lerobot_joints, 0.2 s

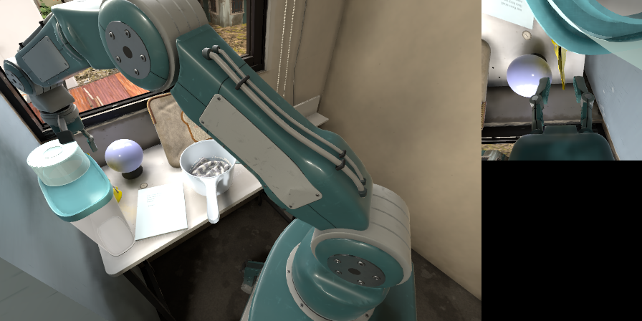R joints 1 47 66 0 67 -152, 658 -4 929, 1 1 -100, 47 88 1, 32. Base. Camera 98 221 1311, 32 -65 -69, -90 -43 -2
{"j1.pos": 0.6, "j2.pos": 46.6, "j3.pos": 65.5, "j4.pos": 0.4, "j5.pos": 67.5, "j6.pos": -152.4, "grip.pos": 46, "forward.pos": 0.0, "left.pos": 0.0, "turn_left.pos": 0.0}

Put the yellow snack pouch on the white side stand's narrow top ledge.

{"j1.pos": 0.7, "j2.pos": 47.5, "j3.pos": 65.6, "j4.pos": 0.4, "j5.pos": 66.5, "j6.pos": -152.5, "grip.pos": 46, "forward.pos": 0.0, "left.pos": 0.0, "turn_left.pos": 0.0}
